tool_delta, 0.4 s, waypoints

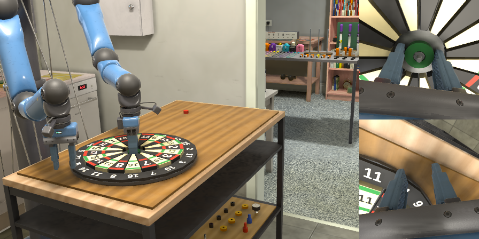R -367 497 1236, 0 100 -1, -100 0 -8, 40. L -180 523 1409, 0 100 0, 6 0 -100, 45. Base. Camera 569, -1 29 96, 100 5 0

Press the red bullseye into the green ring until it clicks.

R500500500 L500500488 B500500500
